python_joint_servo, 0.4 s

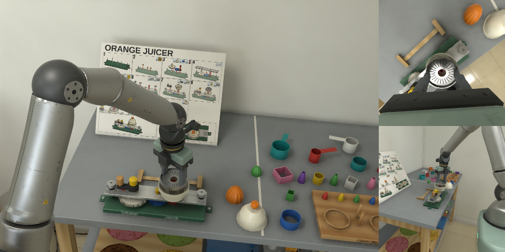R joints 17 23 -20 110 11 45 -8, 447 -270 131, 7 -5 -100, -57 -82 0, 59. Torso joints 532. Base. Camera -473 -351 990, 81 4 -59, 9 -99 5
arm.servo_j([0.294, 0.397, -0.354, 1.912, 0.194, 0.783, -0.138])
arm.gripper.move(0.059)
torso.move(0.532)
base.move(0.000, 0.000, 0.000)

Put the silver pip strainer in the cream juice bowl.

arm.servo_j([0.296, 0.402, -0.349, 1.934, 0.202, 0.735, -0.145])
arm.gripper.move(0.064)
